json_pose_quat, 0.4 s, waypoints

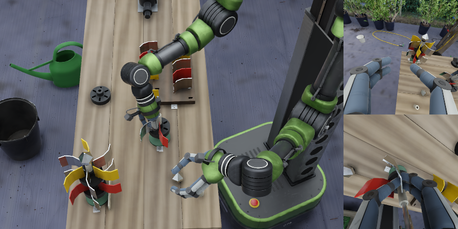R 572 -48 134, -2 -13 -99, 19 -98 12, 0, tips 0 -7 144, 12 7 146, -12 6 146. L 622 303 373, 78 -28 -56, -34 -94 0, 40, tips 0 29 145, 12 -28 147, -12 -28 147. Base. Camera 873 844 1543, -23 -52 -82, -91 41 -1
{"right": {"position": [0.572, -0.048, 0.134], "rotation": [0.063, 0.994, 0.092, -0.017], "gripper": 0.000, "thumb": [0.000, -0.007, 0.144], "index": [0.012, 0.007, 0.146], "middle": [-0.012, 0.006, 0.146]}, "left": {"position": [0.622, 0.303, 0.373], "rotation": [0.082, 0.870, -0.152, 0.461], "gripper": 0.040, "thumb": [0.000, 0.029, 0.145], "index": [0.012, -0.028, 0.147], "middle": [-0.012, -0.028, 0.147]}, "base": [0.000, 0.000, 0.000]}

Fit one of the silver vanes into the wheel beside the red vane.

{"right": {"position": [0.573, -0.051, 0.149], "rotation": [0.065, 0.994, 0.088, -0.014], "gripper": 0.001, "thumb": [0.000, -0.010, 0.145], "index": [0.012, 0.010, 0.146], "middle": [-0.012, 0.009, 0.147]}, "left": {"thumb": [0.000, 0.028, 0.145]}}
